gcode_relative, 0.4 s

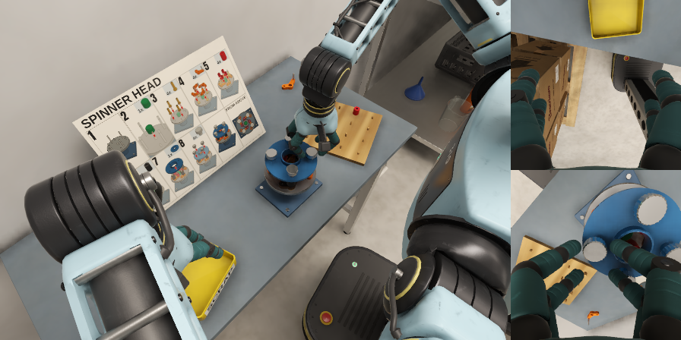R 363 -23 167, 5 -6 -100, 76 64 0, 29, tips 18 -23 131, 19 22 131, -19 22 131, -19 -22 131. L 351 389 316, 0 0 -100, 0 -100 0, 112, tips 19 66 131, 19 -66 131, -19 -66 131, -19 66 131. Base. Camera 184 406 739, 36 -44 -82, -82 -57 -5

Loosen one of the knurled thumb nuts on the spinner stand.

T1 G91 G1 X-8.7 Y0.7 Z-0.1 A-0.1 B0.0 C-50.9 S28.1
